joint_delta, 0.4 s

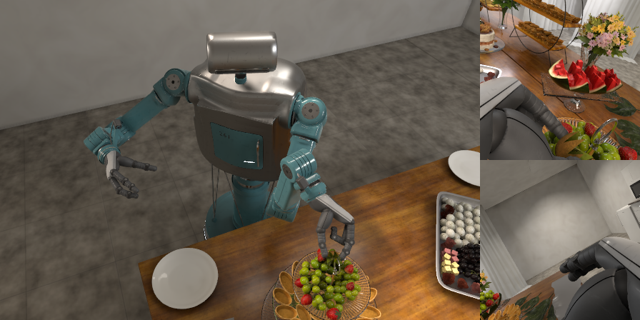R joints 48 42 -15 114 -85 46 -136, 537 -119 300, -10 97 -23, 96 15 22, 96, tips 15 -12 123, 21 106 124, 4 106 125. L joints 64 -1 9 119 -50 -109 77, 569 419 303, 80 17 -58, 29 -95 11, 13, tips 14 -27 124, 15 -65 125, 7 -44 64. Torso joints 187. Camera 1093 399 1077, -66 -27 -70, -38 92 0

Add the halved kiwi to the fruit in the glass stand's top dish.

L500500500500500500500501t500501500i500499500m500500500
